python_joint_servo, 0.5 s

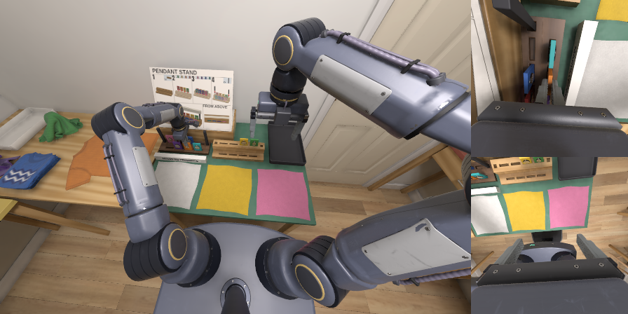R joints -30 14 9 86 -18 93 40, 370 -74 421, 0 0 -100, 0 -100 0, 110. L joints 16 54 4 66 -28 58 -89, 592 335 76, 0 0 -100, -100 0 0, 7. Torso joints 555. Base. Head 5 55. Camera 45 7 758, 57 5 -82, 9 -100 0
right.servo_j([-0.531, 0.240, 0.152, 1.505, -0.306, 1.624, 0.701])
right.gripper.move(0.110)
left.servo_j([0.275, 0.948, 0.077, 1.150, -0.480, 1.010, -1.552])
left.gripper.move(0.007)
torso.move(0.555)
base.move(0.000, 0.000, 0.000)
head.move(0.089, 0.959)

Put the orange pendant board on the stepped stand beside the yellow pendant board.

left.servo_j([0.273, 0.931, 0.080, 1.150, -0.477, 1.028, -1.556])
left.gripper.move(0.004)
head.move(0.089, 0.958)
